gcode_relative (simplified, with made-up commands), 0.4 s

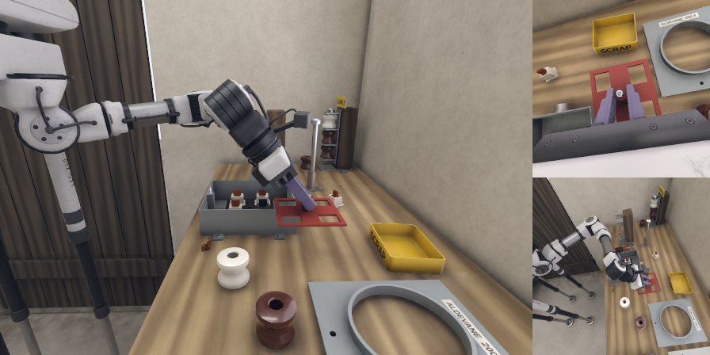R 796 -140 124, 63 2 -78, 2 -100 -1, 19. Base. Camera 706 -598 330, 2 94 -33, 100 -2 1

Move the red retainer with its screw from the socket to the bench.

G91 G1 X5.7 Y-9.0 Z-60.0 A0.0 B0.0 C0.0 S0.3
